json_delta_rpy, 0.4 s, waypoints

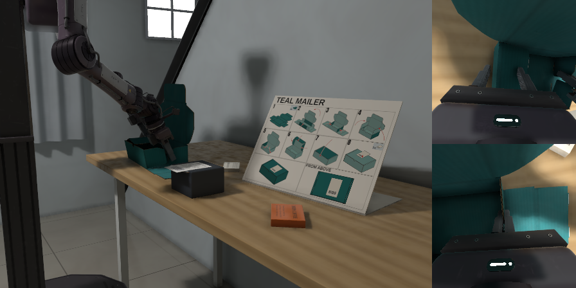R 392 -146 37, 42 -1 -91, -2 -100 0, 2. L 393 82 83, 42 -21 -88, -1 -98 22, 60. Base. Camera -145 -1470 329, 47 87 -17, 88 -48 0

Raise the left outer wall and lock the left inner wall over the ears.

{"right": {"position": {"x": -2.7, "y": 1.4, "z": -4.3}, "rotation": {"roll": 1.1, "pitch": 1.1, "yaw": 0.4}, "grip": 0.00}, "left": {"position": {"x": -2.4, "y": 2.7, "z": -21.0}, "rotation": {"roll": 12.0, "pitch": -6.4, "yaw": 0.0}, "grip": 0.37}, "base": {"forward": 0.1, "left": 0.0, "turn_left": 0.0}}
